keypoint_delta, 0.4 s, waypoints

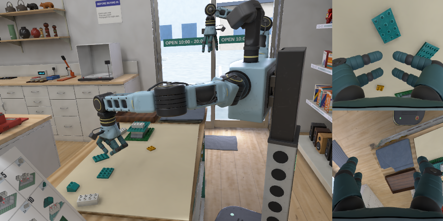R 264 92 1425, 0 100 0, -53 0 -85, 112, tips 19 -66 131, 19 66 131, -19 66 131, -19 -66 131. L -242 443 819, 0 100 1, -82 0 57, 16, tips 19 16 109, 19 -16 109, -19 -16 109, -19 16 109. Base. Camera 518, -2 31 95, 100 6 0

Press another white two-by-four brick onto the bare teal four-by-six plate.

R500500500 L473516373489499481510499512t500500501i500500501m500500500r500500500
